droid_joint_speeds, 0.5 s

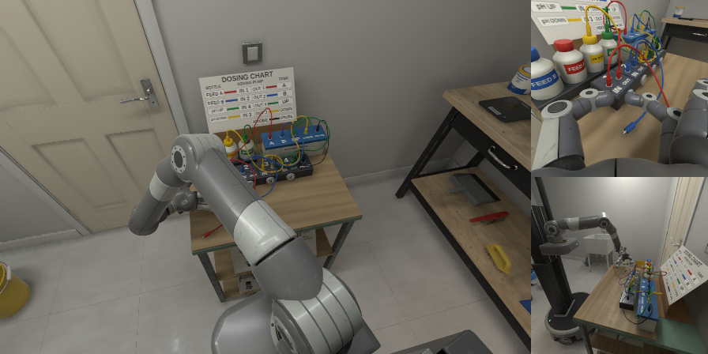R joints -7 76 29 84 122 -125 109, 668 20 863, 35 -90 -25, -93 -36 0, 16, tips 0 -21 158, 30 123 159, 0 19 160, -30 125 157. Torso joints 799. Base. Head -28 50. Camera 9 122 1664, 57 -30 -77, -46 -89 0

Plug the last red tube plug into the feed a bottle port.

[0.69, -0.31, 0.75, 0.55, 0.01, 0.68, -0.38, 0.90, 0.000, 0.000, 0.000, 0.000, 0.000, 0.000, 0.000, 0.000, 0.000, 0.000, 0.000, 0.000, 0.000, 0.000, 0.000, 0.000, 0.00, 0.00]
